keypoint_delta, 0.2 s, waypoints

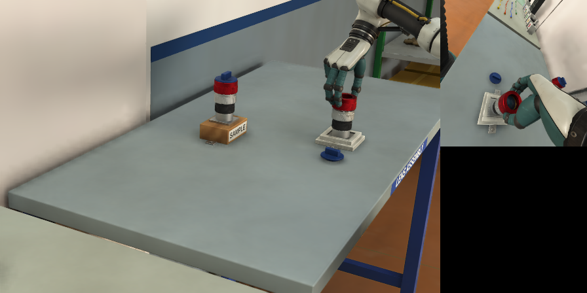R 310 466 1537, 0 100 0, -74 0 -67, 47, tips 16 16 124, 24 79 125, 6 78 125, -10 43 56, -22 41 51. Base. Camera 575, 2 36 93, 100 -4 0

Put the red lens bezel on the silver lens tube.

R500502500492500485509500514t502534491i498482497m499483496r500499500l501500500 B500500500
